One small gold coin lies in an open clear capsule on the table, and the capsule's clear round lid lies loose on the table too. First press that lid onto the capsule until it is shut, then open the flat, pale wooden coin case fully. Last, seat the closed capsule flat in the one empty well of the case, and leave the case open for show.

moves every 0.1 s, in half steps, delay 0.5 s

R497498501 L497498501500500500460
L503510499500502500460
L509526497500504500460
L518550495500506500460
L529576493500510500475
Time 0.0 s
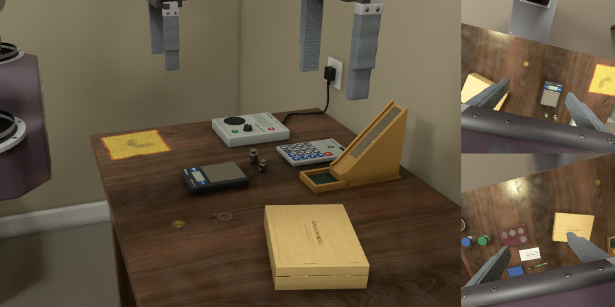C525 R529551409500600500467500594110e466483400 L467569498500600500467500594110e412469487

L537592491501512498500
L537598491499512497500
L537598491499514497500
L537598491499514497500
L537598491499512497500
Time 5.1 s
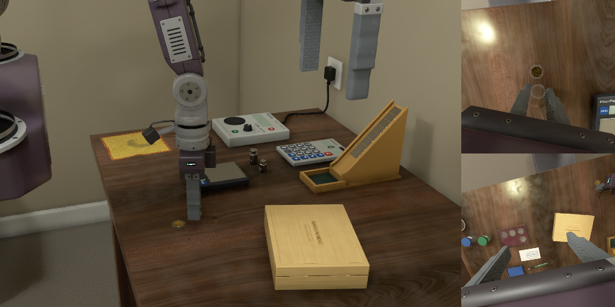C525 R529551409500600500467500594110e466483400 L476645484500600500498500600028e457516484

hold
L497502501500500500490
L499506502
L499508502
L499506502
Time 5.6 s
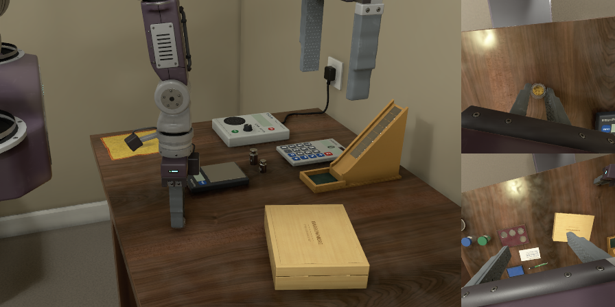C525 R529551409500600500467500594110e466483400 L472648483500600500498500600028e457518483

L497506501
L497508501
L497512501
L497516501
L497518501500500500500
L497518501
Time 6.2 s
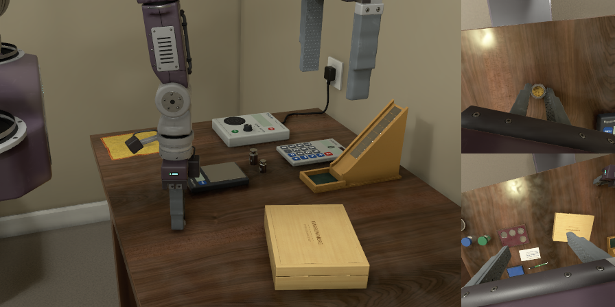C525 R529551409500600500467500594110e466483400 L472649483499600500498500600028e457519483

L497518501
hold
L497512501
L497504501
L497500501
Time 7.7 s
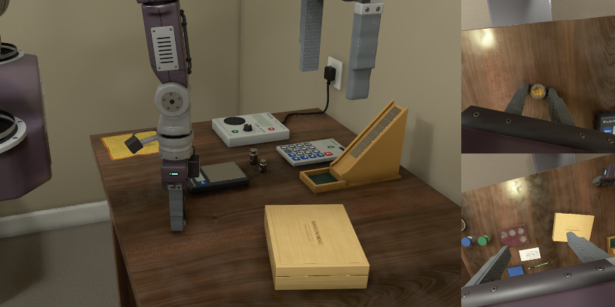C525 R529551409500600500467500594110e466483400 L472649483500600500498500600036e457519483

L512482500500500478465
L513484502501500477500
L512494500500500478500
L507500500500500486500
L500504500
L499506502
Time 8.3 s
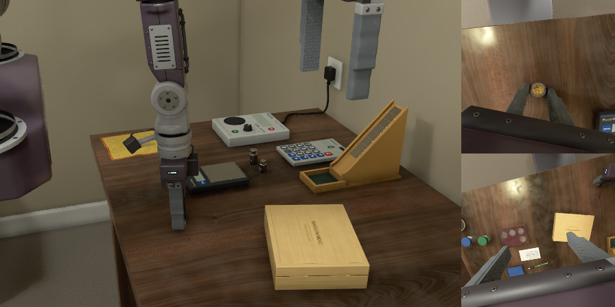C525 R529551409500600500467500594110e466483400 L473647483507600500499500600035e457517483

L499508502
L498506499
L498504499
L497506501
hold
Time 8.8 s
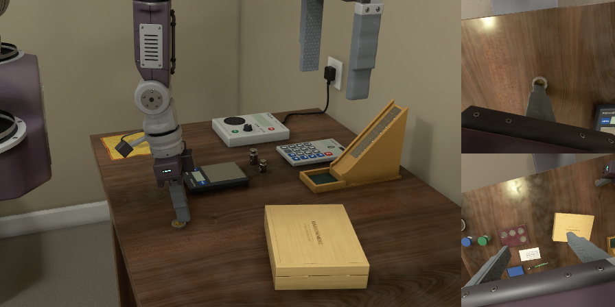C525 R529551409500600500467500594110e466483400 L475647483517598500499500600000e457517483

hold
hold
hold
L497508501
L497510501
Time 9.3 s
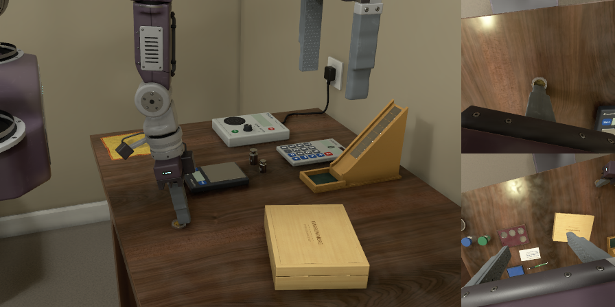C525 R529551409500600500467500594110e466483400 L475648483518598500499500600000e457518483

L497512501
L497516501
L497518501
L497518501
hold
L497520501
hold
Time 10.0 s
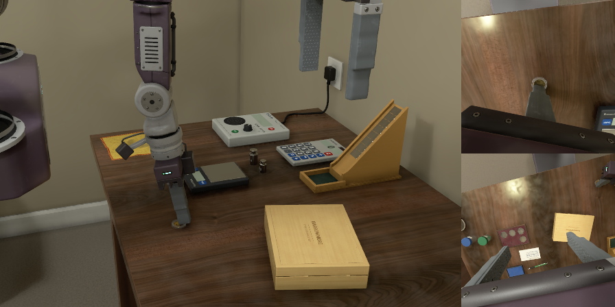C525 R529551409500600500467500594110e466483400 L475648483518598500499500600000e457518483

hold
R497518508500500500475 L497508501
R493540517 L499494502
R489566528499500497500 L506470502
R482586534501500496500 L519450503
R476596537502500494500 L547452505
R478600538502500494500 L574466508
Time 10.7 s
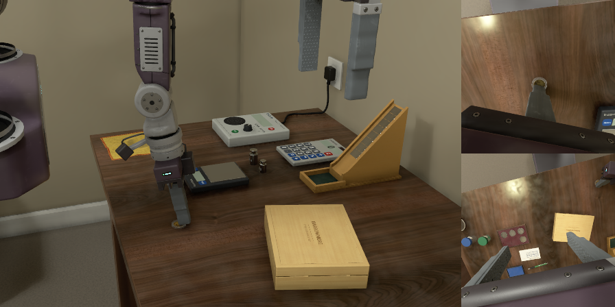C525 R529551409500600500467500594110e466483400 L475648483518598500499500600000e457518483

R481604540501500496500 L593474511
R481606540501502496500 L600478511500498500500
R481604540501502496500 L602480512
R479602539502500494500 L598480512
R479602539502500494500 L587486509
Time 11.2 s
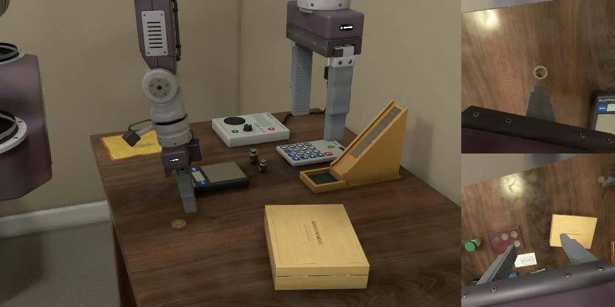C525 R525573417502600500467501594085e466483404 L483640484518598500498500600000e455511483

R479602539501500496500 L572494507
R479604539501500496500 L546504506
R480604537502500494500 L521512504
R482598534
R486588529501500496500 L498502499
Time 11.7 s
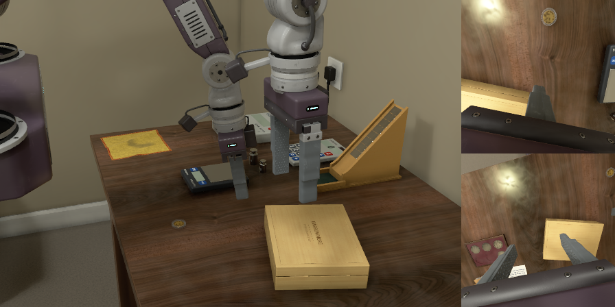C525 R521602427506600500468502595085e472492413 L510635487517599500498500600000e457520485

R490564519
R493538510 L498498499
R498516503
hold
R498498499501500498500
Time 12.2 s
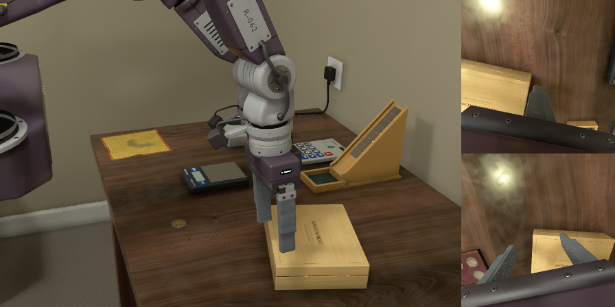C525 R516629437509600500468503595085e479510423 L518636488517599501498500600000e459526485

hold
hold
hold
hold
hold
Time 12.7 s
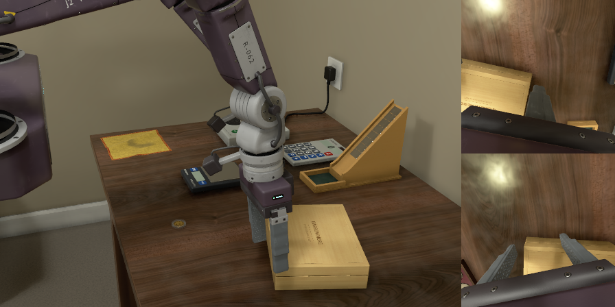C525 R515637439510599500468503595085e479514424 L518636488517598501498500600000e459526485

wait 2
R498516499 L497516501
R499530502500498500500 L498530499
R499524509 L498524492500502500500
R499506516 L498506484500504500500
R497498515 L498496484
R498494511 L499494490
R498488506501500498500 L500488493498502499500
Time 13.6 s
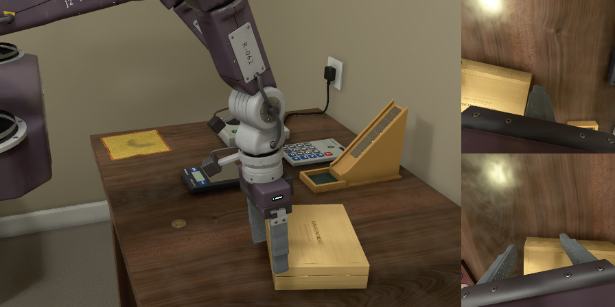C525 R515639439511599500468503595085e480517425 L518639488517599501498500600000e459529485

R501480506501498496500 L502480494498502499500
R504466505502496494500 L506466494
R508454505501496491500 L509454494499500497500
R517442507502498489500 L516444494
R524438506502498489500 L523440494499500494500
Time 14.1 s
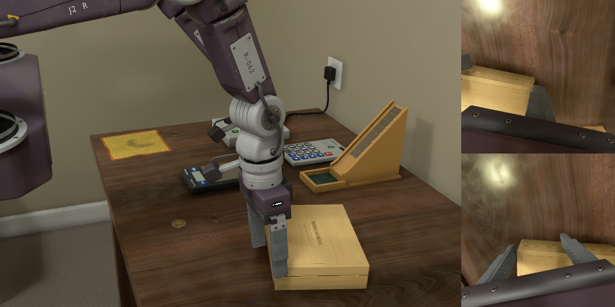C525 R515641441510599500468504595087e480517426 L518640486517599501499500600000e459529484

R533438508502502489500 L532440495497500493500
R539442509503506488500 L537444495497502493500
R545446508503508488500 L541450496499502494500
R548452507505508489500 L542456499499500494500
R549458501503506492500 L539464506499498494500
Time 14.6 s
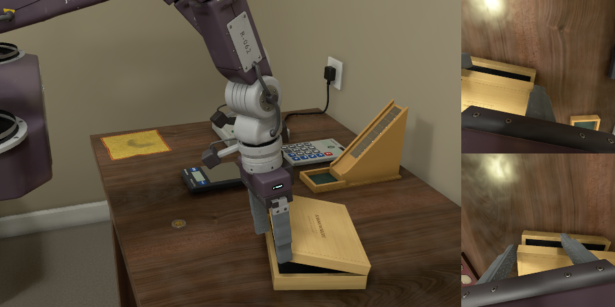C525 R518630441516599500467505594087e477508425 L521630486518598501499499600000e458522484

R548462493 L533472515499498494500
R545468489 L509484523499498497500
R544474491 L487494527
R542478494 L477496528
R539478499 L475496524
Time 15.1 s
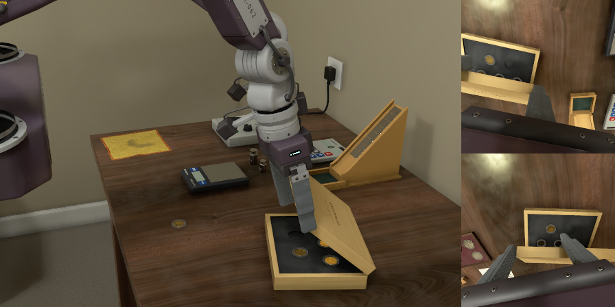C525 R529617442525597501474506596086e475502422 L531617486523597501499499600000e458524484

R531482501 L480496516
R524488499 L491498506
hold
R503498499
hold
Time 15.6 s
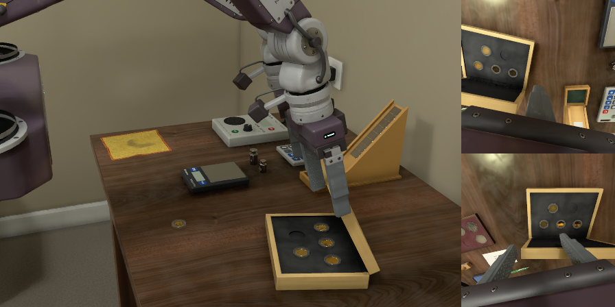C525 R542610440525597501475506597085e478505419 L532614492524597501498500600000e457519488

hold
hold
hold
R485504509500496500460 L482498510499496502500
R465512520499490502500 L461498520499492504500
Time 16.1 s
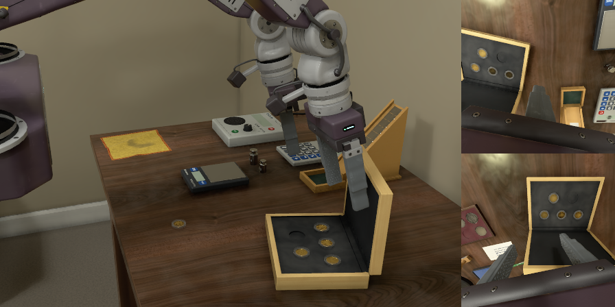C525 R546608440526597501475506597085e479507419 L530614494524597501498500600000e457519488

R441522535499482504500 L435498534497486508500
R422530547499476504500 L413498546497482512500
R411534552499474504500 L401498552497480515500
R408536552498474506500 L400500554497480515500
R409538551498474506500 L400500554497478515500
R411538552498472506500 L401498552497478515500
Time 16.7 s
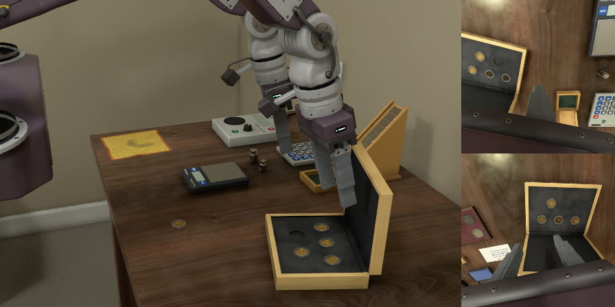C525 R539611445524597502468506594045e477505421 L523614498521598501492501600000e455513490

R408538552500472507500 L400498550497478515500
R408538552500474507500 L406500548497480515500
R409536551498474506500 L424500539498484513500
R409536551498472506500 L447498525499490509500
R409538551500472507500 L473498511
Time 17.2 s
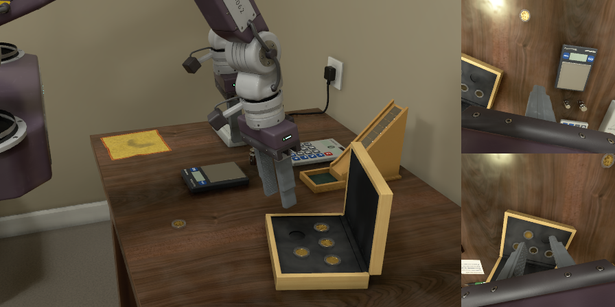C525 R516621459519598506445506584045e471504431 L497614512509600501473502596000e448501499

R409538551500474507500 L492498502501498503500
R410538549500474507500
R417538546500474507500
R435538537501480506500
R456538524501488503500
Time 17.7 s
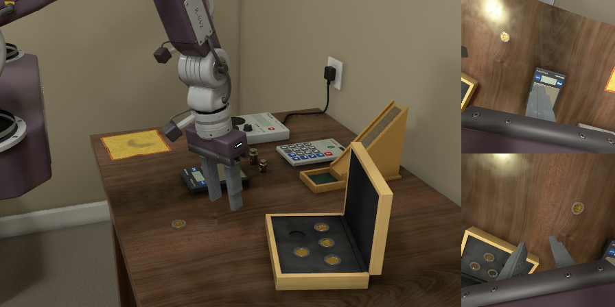C525 R492632473512599508426504567045e462509443 L480614521501600499462501592000e443497505

R479532510
R493522503502498501500
R498510499
hold
L498498499
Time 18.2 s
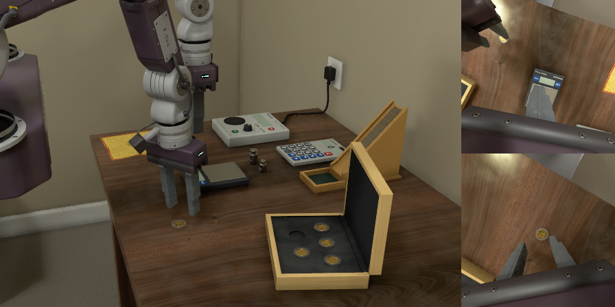C525 R473642484506599508414501551045e454518453 L480614521500600500461500592000e443497505

hold
hold
hold
hold
hold
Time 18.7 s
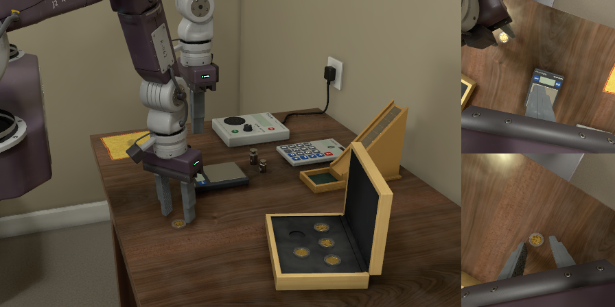C525 R472646484506599509414500551045e454520454 L480614521500600500461500592000e443497505

R501498496 L499498494
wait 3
R501510498500500500493
R503520499
R501518498
R499512497
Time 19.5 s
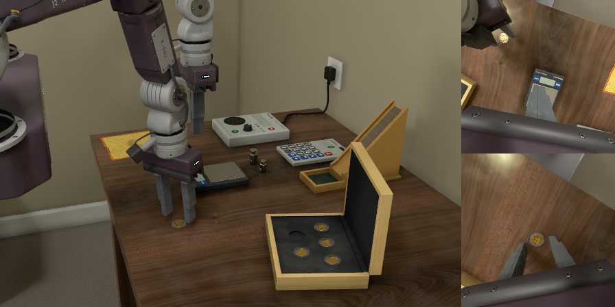C525 R473645484506599509414500551045e454520454 L480615520500600500461500592000e443497505

hold
hold
hold
R500498500500500500487
hold
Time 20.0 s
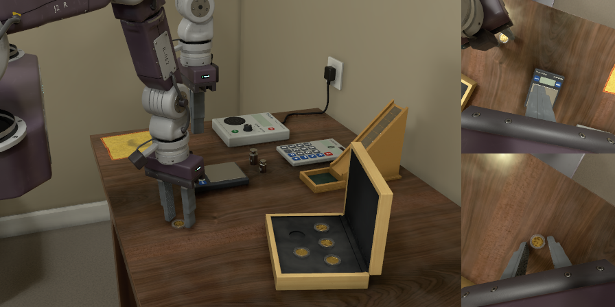C525 R473649484505599509414500551038e455524454 L480615520500600500461500592000e443497505

hold
hold
hold
R498498496500500500495
hold
hold
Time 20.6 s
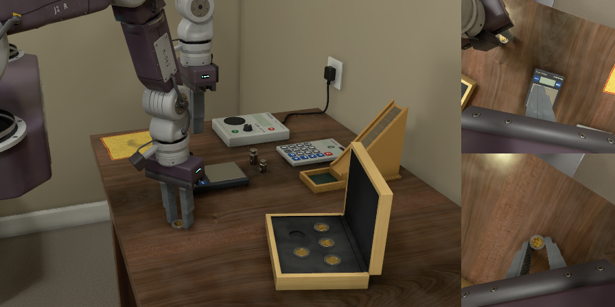C525 R473650484505599509414500551028e455524454 L480615520500600500461500592000e443497505

hold
R500484500
R500468500
R499448497
R506434494500502500500
R529442488500508500500
R556462480500514500500
R585482472500520500500
R602494464500522500500
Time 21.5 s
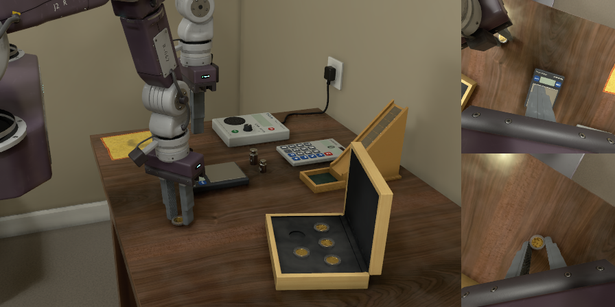C525 R473645484505599509414500551029e454519453 L480615520500600500461500592000e443497505

R608500463500524500500
R610498464499526497500
R608498463499526497500
R608498463499526497500
R608500463499524497500
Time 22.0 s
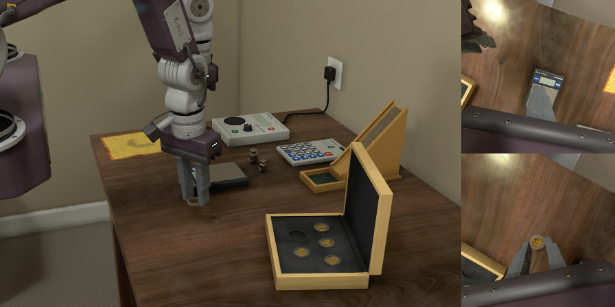C525 R487634480506599508420500560028e463514445 L480614520500600500461500592000e443497505

R601504466499522497500
R574514475499518497500
R547522483499512497500
R522524493
R504520498501502498500
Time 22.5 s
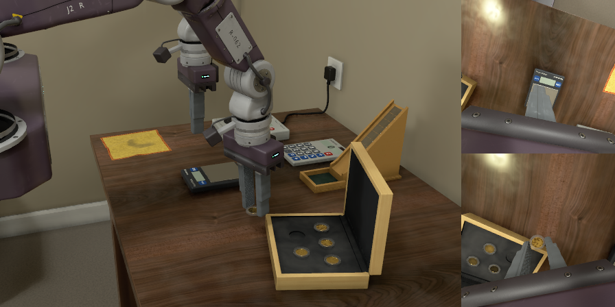C525 R517634470507600507436499577028e476525436 L480614520500600500461500592000e443497505

R498512499
hold
hold
hold
hold
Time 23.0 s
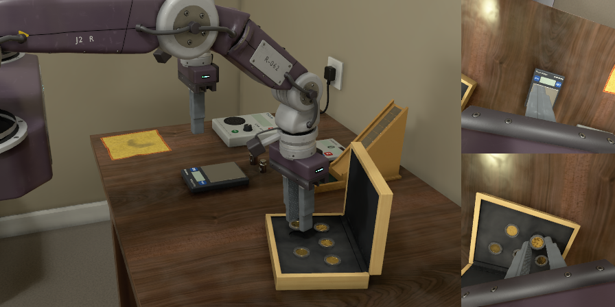C525 R531639465508600505445500584028e479539432 L480614520500600500461500592000e443497505

hold
R496498499
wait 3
R500508500
R502516501
R500516500
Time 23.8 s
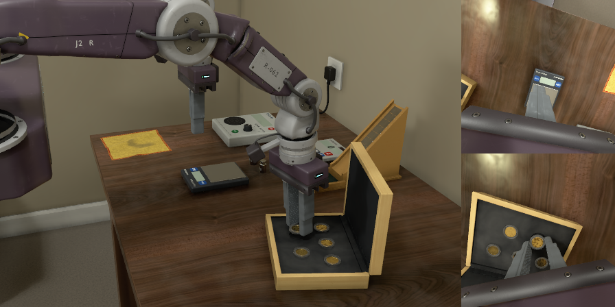C525 R531640466509599506446500584028e479539432 L480614520500600500461500592000e443497505

R498510499
R498504499
hold
hold
hold
R498500499500500500510
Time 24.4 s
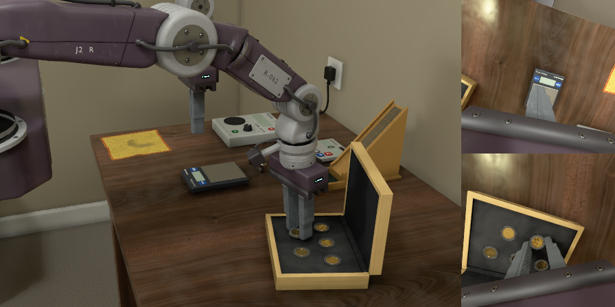C525 R531643466508599506446500584029e479544432 L480614520500600500461500592000e443497505

R498500499500500500507
hold
hold
R497496498
R497490498
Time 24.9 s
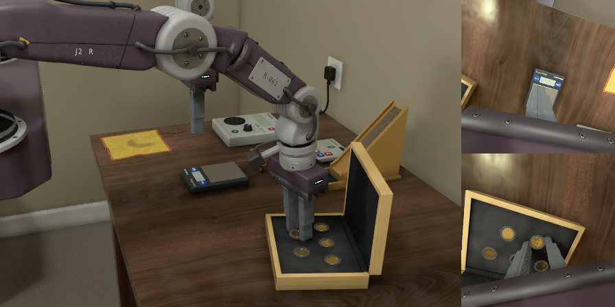C525 R531644466509599505446500584028e479544432 L480614520500600500461500592000e443497505

R494472498501500498515
R484452499
R471434497500500500500
R462424496
R459422497
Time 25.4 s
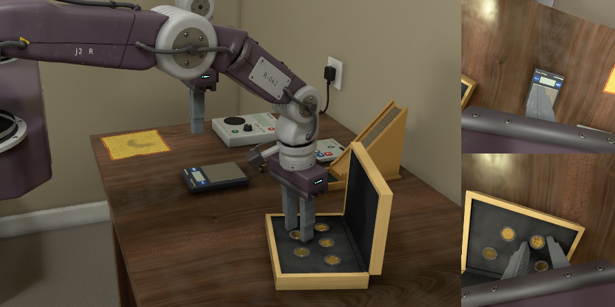C525 R531643466509599505446500584035e479543432 L480615520500600500461500592000e443497505

R459426497
R464438496
R476454496
R487474498
R494488498
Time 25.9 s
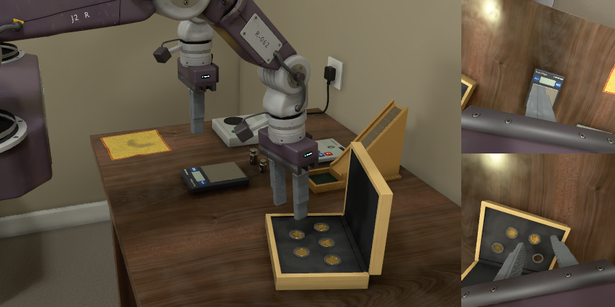C525 R524627466510599506446500584050e476519433 L480614520500600500461500592000e443497505

hold
hold
R497500498
hold
hold
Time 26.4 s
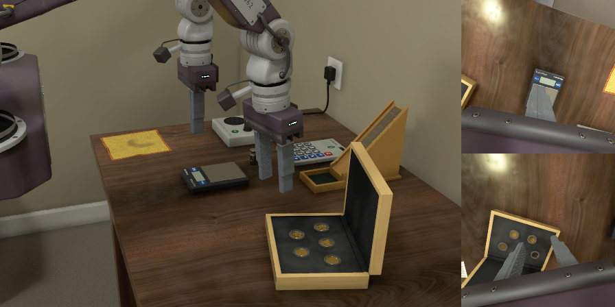C525 R519616466509599506446500584050e472508432 L480614520500600500461500592000e443497505

hold
hold
hold
hold
hold
hold
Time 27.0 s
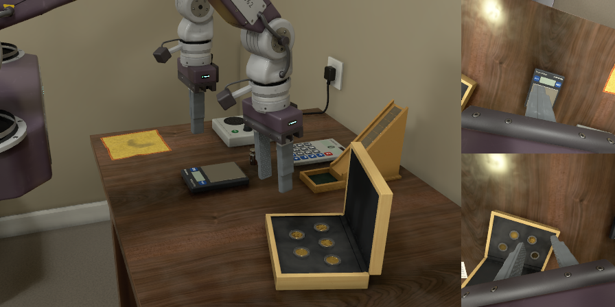C525 R519616466509599506446500584050e472509432 L480614520500600500461500592000e443497505

hold
hold
hold
hold
hold
